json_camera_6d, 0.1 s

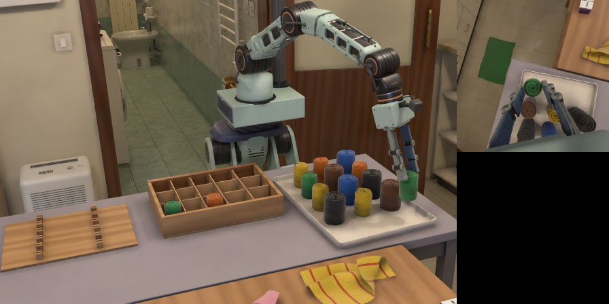R 461 42 1507, 27 95 17, -69 31 -65, 46. Base. Camera 801, -5 -92 -39
{"arm": {"position": [0.461, 0.042, 1.507], "rotation": [0.670, -0.065, -0.740, -0.690, 0.314, -0.652], "gripper": 0.046}, "base": [0.000, 0.000, 0.000]}

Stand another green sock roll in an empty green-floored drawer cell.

{"arm": {"position": [0.429, 0.015, 1.502], "rotation": [0.680, -0.067, -0.731, -0.677, 0.326, -0.660], "gripper": 0.041}, "base": [0.000, 0.000, 0.000]}
